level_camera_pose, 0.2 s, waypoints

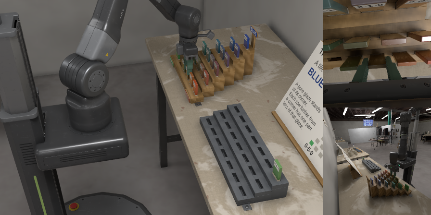R 80 916 1495, 0 100 0, 20 0 -98, 35. Base. Camera 1802, -2 59 80, 100 3 0
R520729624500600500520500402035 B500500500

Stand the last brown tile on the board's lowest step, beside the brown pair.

R520729624500600500520500402045
